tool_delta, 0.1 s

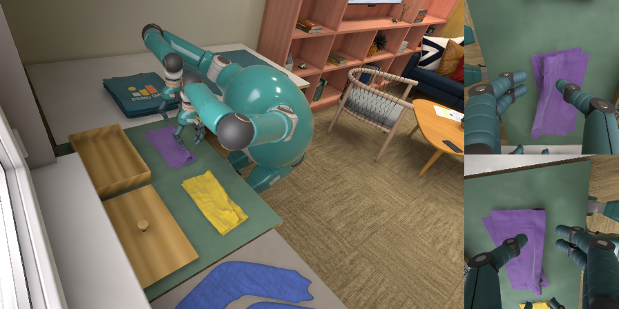R -159 648 989, 0 100 0, 85 0 53, 40, tips 0 -29 145, 12 28 147, -12 28 147. L -72 649 832, 1 100 -1, -84 0 -54, 40, tips 0 29 145, 12 -27 147, -12 -28 146. Base. Camera 724, 9 64 77, 99 -14 0

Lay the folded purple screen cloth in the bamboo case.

R499520527501500501500t500500500i500500500m500500500 L498510529501499502501t500500500i500499500m500499500 B500500500
